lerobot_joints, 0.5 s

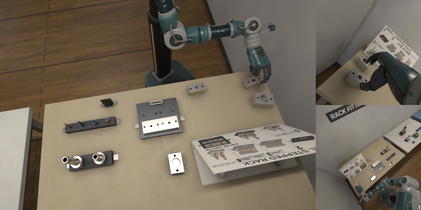R joints 23 1 -58 83 -36 -81 79, 543 69 87, 32 -11 -94, 89 -31 34, 71, tips 15 4 124, 24 90 126, 6 90 126, -10 40 66, -22 40 59. Torso joints 893. Base. Camera 630 -553 869, -32 20 -93, 63 78 -5
{"j1.pos": 22.6, "j2.pos": 1.3, "j3.pos": -57.8, "j4.pos": 82.7, "j5.pos": -35.7, "j6.pos": -80.6, "j7.pos": 79.0, "grip.pos": 74, "thumb_x.pos": 15.1, "thumb_y.pos": 3.9, "thumb_z.pos": 124.4, "index_x.pos": 24.0, "index_y.pos": 89.7, "index_z.pos": 125.6, "middle_x.pos": 6.2, "middle_y.pos": 90.4, "middle_z.pos": 125.5, "ring_x.pos": -9.7, "ring_y.pos": 40.1, "ring_z.pos": 66.0, "little_x.pos": -21.6, "little_y.pos": 39.5, "little_z.pos": 59.1, "t1.pos": 893.0, "forward.pos": 0.0, "left.pos": 0.0, "turn_left.pos": 0.0}

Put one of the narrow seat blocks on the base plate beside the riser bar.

{"j1.pos": 21.8, "j2.pos": 0.4, "j3.pos": -58.4, "j4.pos": 75.5, "j5.pos": -37.6, "j6.pos": -75.1, "j7.pos": 83.6, "grip.pos": 59, "thumb_x.pos": 15.2, "thumb_y.pos": 11.4, "thumb_z.pos": 124.4, "index_x.pos": 23.9, "index_y.pos": 82.6, "index_z.pos": 125.6, "middle_x.pos": 6.2, "middle_y.pos": 81.7, "middle_z.pos": 125.5, "ring_x.pos": -9.7, "ring_y.pos": 40.1, "ring_z.pos": 66.1, "little_x.pos": -21.4, "little_y.pos": 39.5, "little_z.pos": 59.1, "t1.pos": 893.0, "forward.pos": 0.1, "left.pos": 0.0, "turn_left.pos": 0.0}
